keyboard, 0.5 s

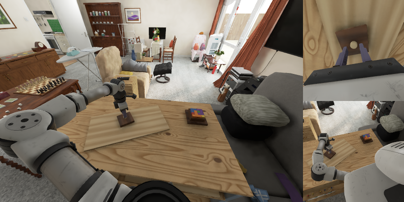R -187 503 483, 0 100 0, 48 0 -88, 35. Base. Camera 574, 0 63 78, 100 0 0

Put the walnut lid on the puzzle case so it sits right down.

> d2 f14 s1
